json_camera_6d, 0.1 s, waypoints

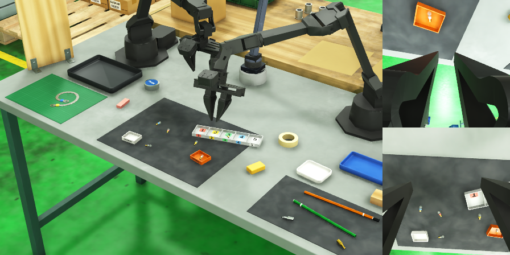R 35 -183 2067, -1 83 55, 84 31 -45, 66. L 68 -29 1863, -15 97 19, 88 22 -42, 15. Camera 1126, -3 -84 -54
{"right": {"position": [0.035, -0.183, 2.067], "rotation": [0.547, -0.458, 0.700, 0.837, 0.306, -0.454], "gripper": 0.066}, "left": {"position": [0.068, -0.029, 1.863], "rotation": [0.448, -0.103, 0.888, 0.881, 0.222, -0.419], "gripper": 0.015}}

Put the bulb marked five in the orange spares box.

{"done": true}
